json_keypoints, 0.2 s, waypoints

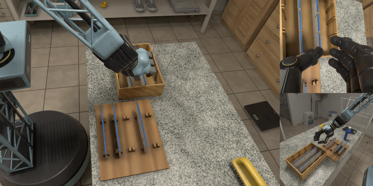R 616 -162 1035, 47 45 -76, 88 -21 42, 13, tips 0 -19 176, 30 17 178, 0 17 178, -30 17 178. Camera 385 -697 1610, 25 57 -79, 95 -30 8
{"arm": {"points": [559.6, -216.6, 1126.4, 601.3, -159.0, 1028.3, 630.2, -165.9, 1042.1], "thumb": [0.0, -19.0, 175.6], "index": [30.3, 16.7, 178.1], "middle": [0.0, 17.1, 177.9], "ring": [-30.3, 16.6, 177.8]}}

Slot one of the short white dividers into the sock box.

{"arm": {"points": [528.1, -299.5, 1123.7, 576.2, -245.5, 1026.6, 603.9, -252.6, 1041.7], "thumb": [0.0, -19.1, 175.7], "index": [30.3, 16.2, 177.3], "middle": [0.0, 16.3, 177.1], "ring": [-30.3, 16.0, 177.0]}}
